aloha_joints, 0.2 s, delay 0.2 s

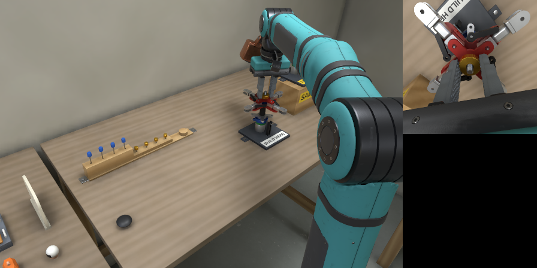R joints 38 2 93 0 84 -9, 547 -383 1003, 1 0 -100, 49 87 0, 27. Camera 0 378 1499, 60 -54 -59, -66 -76 2
[0.670, 0.033, 1.627, 0.006, 1.474, -0.157, 0.24]

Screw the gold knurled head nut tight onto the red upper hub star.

[0.669, 0.033, 1.627, -0.002, 1.474, 0.910, 0.00]
